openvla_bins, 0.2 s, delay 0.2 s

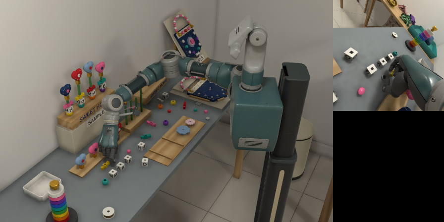R -214 188 1705, 1 82 57, -11 57 -81, 12, tips 18 28 107, 18 66 108, 7 44 74, -10 40 66, -22 39 59. Base. Camera 1155, 0 -82 -57

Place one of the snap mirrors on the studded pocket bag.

127 133 133 128 128 128 33 128 128 128 128 128 128 128 128 128 128 128 128 128 128 128 128 128 128
